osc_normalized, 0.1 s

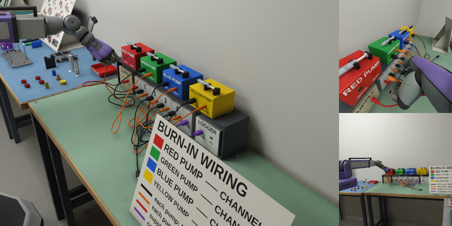R 748 131 984, 44 35 -83, 56 -83 -5, 0, tips 19 37 104, 20 57 103, 7 33 70, -8 29 65, -17 30 57. Base. Camera 730 -1240 1530, 15 85 -51, 98 -18 -1

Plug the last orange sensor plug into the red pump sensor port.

[0.031, 0.009, -0.039, -0.027, 0.058, -0.059, 1.00, 0.000, 0.000, 0.000, 0.000, 0.000, 0.000, 0.000, 0.000, 0.000, 0.000, 0.000, 0.000, 0.000, 0.000, 0.000, 0.000, 0.000, 0.000]
